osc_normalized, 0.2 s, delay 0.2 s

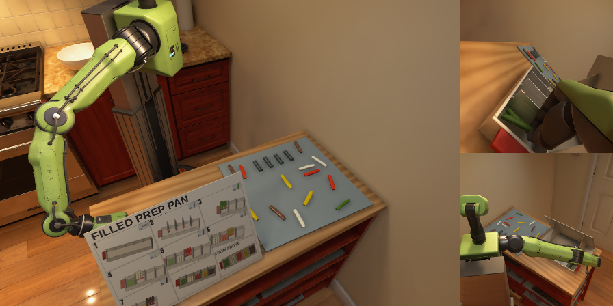R 216 -593 35, 34 5 -94, 64 72 27, 0, tips 15 38 124, 16 55 126, 7 45 64, -10 42 57. Base. Camera 678 -898 830, -25 68 -69, 94 33 -1

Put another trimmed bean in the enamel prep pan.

[0.000, 0.000, 0.000, 0.000, 0.000, 0.000, 0.90, -0.001, -0.019, 0.001, -0.006, 0.023, -0.002, 0.000, 0.000, 0.007, 0.000, -0.001, 0.008, 0.000, 0.000, 0.000]
